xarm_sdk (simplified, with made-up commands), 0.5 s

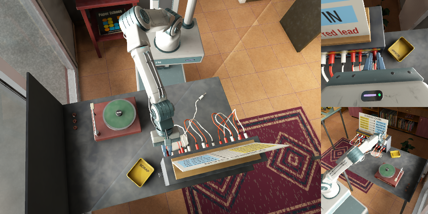R 746 -103 145, 56 7 -83, 11 -99 -1, 11. Camera 882 -194 1020, -37 9 -93, 12 99 5
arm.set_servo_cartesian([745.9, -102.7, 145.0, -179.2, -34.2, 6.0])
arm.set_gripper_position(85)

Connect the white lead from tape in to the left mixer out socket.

arm.set_servo_cartesian([744.5, -100.4, 146.8, -179.3, -35.1, 6.7])
arm.set_gripper_position(201)
